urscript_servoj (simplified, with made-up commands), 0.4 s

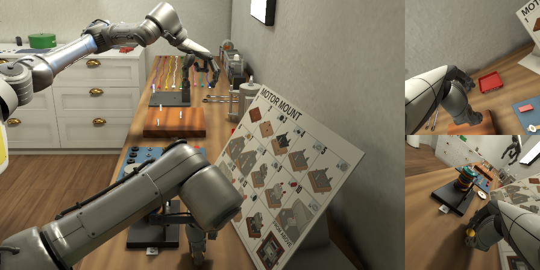R joints 67 44 -41 78 105 -87 -54, 698 -159 19, -1 2 -100, -16 99 2, 20, tips 16 34 135, 26 69 136, 6 70 136, -11 46 60. L joints 76 90 -55 118 73 -83 67, 623 418 205, 2 0 -100, -94 -33 -2, 63, tips 12 -11 134, 26 -90 135, 7 -91 135, -11 -43 71. Torso joints 542. Base. Camera 774 -746 536, -11 91 -40, 99 13 2
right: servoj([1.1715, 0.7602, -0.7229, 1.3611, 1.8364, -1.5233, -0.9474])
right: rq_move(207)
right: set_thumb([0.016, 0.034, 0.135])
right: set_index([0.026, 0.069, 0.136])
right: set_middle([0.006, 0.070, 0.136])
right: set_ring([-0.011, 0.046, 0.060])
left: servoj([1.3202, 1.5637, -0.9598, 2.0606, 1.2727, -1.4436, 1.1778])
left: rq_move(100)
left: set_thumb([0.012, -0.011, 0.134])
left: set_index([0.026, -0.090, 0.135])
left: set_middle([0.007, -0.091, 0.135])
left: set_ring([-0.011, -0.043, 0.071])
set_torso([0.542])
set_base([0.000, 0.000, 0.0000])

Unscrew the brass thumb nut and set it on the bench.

right: servoj([1.1712, 0.7614, -0.7224, 1.3627, 1.8371, -1.5238, -0.9464])
right: rq_move(198)
right: set_thumb([0.016, 0.032, 0.135])
right: set_index([0.026, 0.071, 0.136])
right: set_middle([0.006, 0.072, 0.136])
right: set_ring([-0.011, 0.047, 0.060])
left: rq_move(99)
left: set_ring([-0.011, -0.044, 0.071])
set_base([0.000, 0.000, -0.0003])
